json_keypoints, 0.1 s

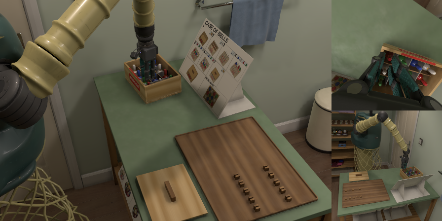R 734 57 145, 0 0 -100, 23 97 0, 20. Base. Camera -190 -1130 1125, 51 59 -62, 74 -67 -4
{"arm": {"points": [733.5, 56.8, 265.4, 729.3, 37.3, 145.4, 738.7, 76.5, 145.5]}, "base": [0.0, 0.0, 0.000]}

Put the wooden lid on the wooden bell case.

{"arm": {"points": [708.3, 18.4, 279.2, 706.2, -2.9, 159.2, 711.4, 40.0, 159.3]}, "base": [0.0, 0.1, 0.000]}
